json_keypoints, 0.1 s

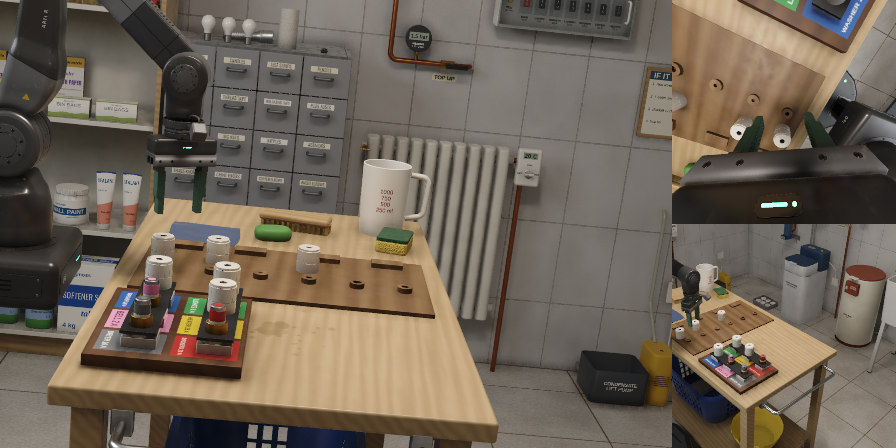R 360 -77 982, 1 -1 -100, -90 -44 0, 58. Base. Camera 502 -1957 1447, 7 97 -24, 99 -4 10
{"arm": {"points": [359.0, -76.2, 1101.5, 394.7, -60.0, 981.6, 324.6, -94.5, 981.5]}, "base": [0.0, 0.0, 0.000]}

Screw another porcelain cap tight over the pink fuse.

{"arm": {"points": [346.8, -40.3, 1095.3, 375.7, -13.1, 975.5, 319.2, -67.1, 975.1]}}
